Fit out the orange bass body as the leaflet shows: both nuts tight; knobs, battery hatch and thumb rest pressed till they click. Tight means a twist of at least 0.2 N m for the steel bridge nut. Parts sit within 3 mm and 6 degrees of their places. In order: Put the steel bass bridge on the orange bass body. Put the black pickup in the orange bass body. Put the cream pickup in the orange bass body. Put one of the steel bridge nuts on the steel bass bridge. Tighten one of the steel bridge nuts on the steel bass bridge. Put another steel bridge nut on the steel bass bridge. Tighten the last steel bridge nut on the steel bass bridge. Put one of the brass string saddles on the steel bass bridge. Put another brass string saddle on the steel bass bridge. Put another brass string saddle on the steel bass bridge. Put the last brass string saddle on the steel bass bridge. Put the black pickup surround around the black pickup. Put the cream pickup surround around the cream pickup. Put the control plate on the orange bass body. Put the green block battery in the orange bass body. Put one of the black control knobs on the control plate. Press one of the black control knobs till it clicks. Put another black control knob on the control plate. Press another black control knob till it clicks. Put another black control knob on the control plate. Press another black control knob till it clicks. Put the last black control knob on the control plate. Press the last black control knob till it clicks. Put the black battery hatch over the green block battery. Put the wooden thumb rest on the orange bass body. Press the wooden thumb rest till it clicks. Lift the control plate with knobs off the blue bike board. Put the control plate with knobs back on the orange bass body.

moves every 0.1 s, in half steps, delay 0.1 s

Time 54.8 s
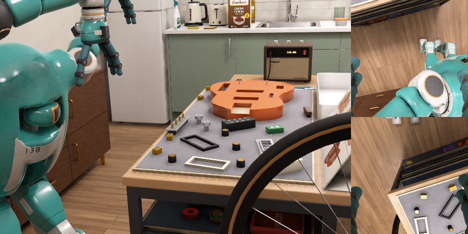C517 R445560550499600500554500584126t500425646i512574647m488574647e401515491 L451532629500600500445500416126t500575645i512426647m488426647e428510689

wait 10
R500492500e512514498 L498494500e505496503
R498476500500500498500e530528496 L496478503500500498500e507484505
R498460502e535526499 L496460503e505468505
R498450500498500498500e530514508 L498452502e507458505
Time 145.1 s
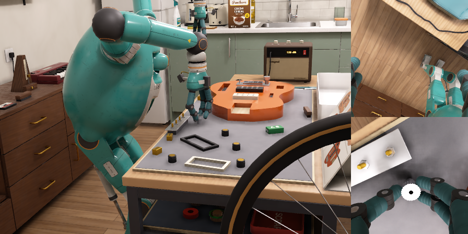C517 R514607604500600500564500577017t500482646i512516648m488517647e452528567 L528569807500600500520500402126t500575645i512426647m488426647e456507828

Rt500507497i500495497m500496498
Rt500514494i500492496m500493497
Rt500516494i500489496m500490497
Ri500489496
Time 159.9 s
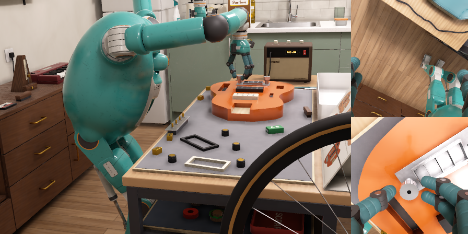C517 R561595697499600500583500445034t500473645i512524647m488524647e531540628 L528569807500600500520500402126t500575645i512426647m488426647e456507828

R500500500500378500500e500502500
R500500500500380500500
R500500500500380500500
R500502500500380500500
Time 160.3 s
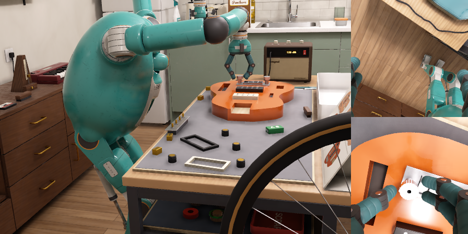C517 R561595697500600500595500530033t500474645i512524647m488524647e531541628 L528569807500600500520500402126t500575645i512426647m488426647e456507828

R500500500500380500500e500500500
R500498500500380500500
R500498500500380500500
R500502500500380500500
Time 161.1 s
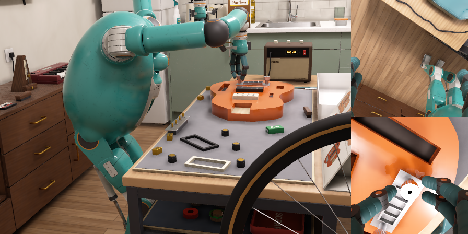C517 R561595697500600500451500587033t500474645i512524647m488524647e531543628 L528569807500600500520500402126t500575645i512426647m488426647e456507828

R498500500500380500500
R500500500500380500500t500504500i500495500m500495500e500500500
R502500500500380500500t500505500
R500500500500380500500t500505500i500494500m500494500
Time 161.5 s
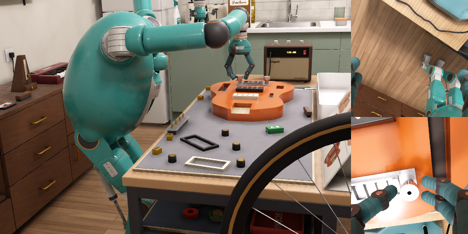C517 R561595697500600500402500518027t500477645i512521647m488521647e531544628 L528569807500600500520500402126t500575645i512426647m488426647e456507828

R500500500500380500500t500505500i500494500m500494500
R500498500500380500500t500505500i500494500m500494500e500498500
R500500500500380500500t500501500i500494500m500494500
R500500500500386500500t500499500i500494500m500494500
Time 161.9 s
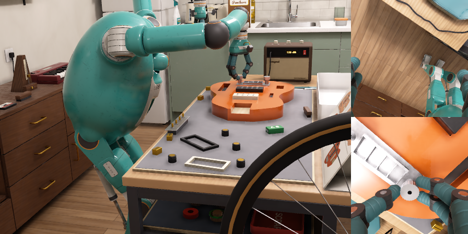C517 R561595697499600500424500435018t500480646i512515647m488515647e531545628 L528569807500600500520500402126t500575645i512426647m488426647e456507828

R500500500500428500500i500497500m500499500
R500500500500474498500t500509497i500495498m500495498
Rt500517494i500489495m500489495
R502500500500500500500t500521491i500485493m500485493
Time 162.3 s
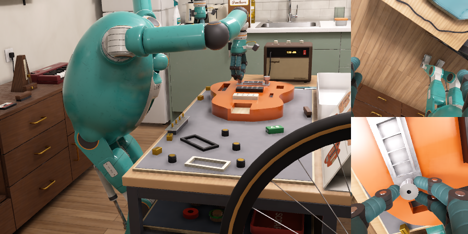C517 R560595697500600500449500414015t500481645i512514647m488513647e531546628 L528569807500600500520500402126t500575645i512426647m488426647e456507828

Rt500514494i500489495m500489495
hold
R500500500500508500500t500517493i500487494m500487494
R500500500500546500500t500519492i500486494m500486494
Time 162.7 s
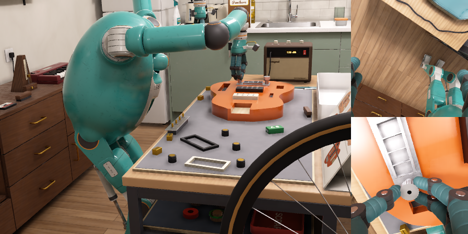C517 R560595697500600500447500415014t500482645i512513646m488513646e531546628 L528569807500600500520500402126t500575645i512426647m488426647e456507828

R500500500500588500500t500516494i500488495m500488495e500492500
R500500500500608500500t500513495i500490496m500490496
R502498500500612500500
R502498500500612500500
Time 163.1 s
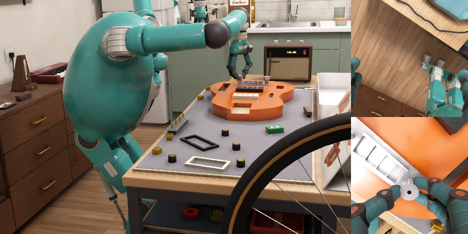C517 R560595697500600500404500471014t500482645i512513646m488513646e531545628 L528569807500600500520500402126t500575645i512426647m488426647e456507828

R500500500500612498500
R500500500500612498500t500515494i500488495m500488495e500492498
R500500500502614500500t500513495i500490496m500489496
R500500500502614500500m500490496
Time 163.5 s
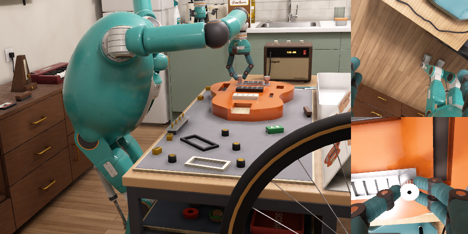C517 R561596697500600500414500551014t500482645i512513646m488513646e531544628 L528569807500600500520500402126t500575645i512426647m488426647e456507828

R500500500500612500500
R500500500500612500500e498492500
R500500500502614500500
R500500500502614500500
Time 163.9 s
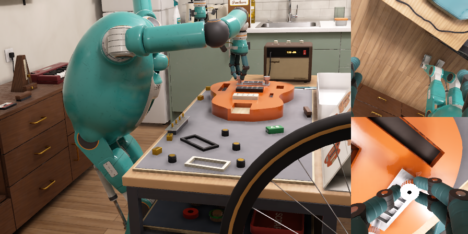C517 R561596697500600500480500598014t500482645i512513646m488513646e531543628 L528569807500600500520500402126t500575645i512426647m488426647e456507828

R500500500502612502500
R500500500500612500500e500492500
R500500500500614500500
R500500500500612500500
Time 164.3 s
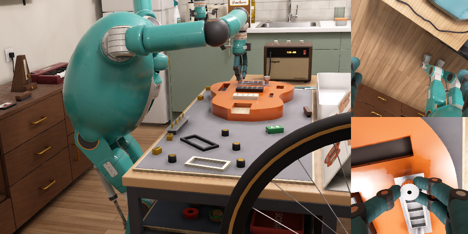C517 R561596697500600500559500581014t500482645i512513646m488513646e531543628 L528569807500600500520500402126t500575645i512426647m488426647e456507828

R500500502502612500500e500494502
R500500502502612500500
R500500500502612500500
R500500500500614500500e498490498
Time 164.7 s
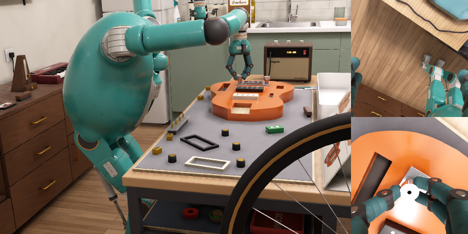C517 R561596697500600500599500512014t500482645i512513646m488513646e531542628 L528569807500600500520500402126t500575645i512426647m488426647e456507828

R500500502500614500500
R500500502500614500500
R500500500502612500500
R500500500502612500500t500515494i500489495m500488495
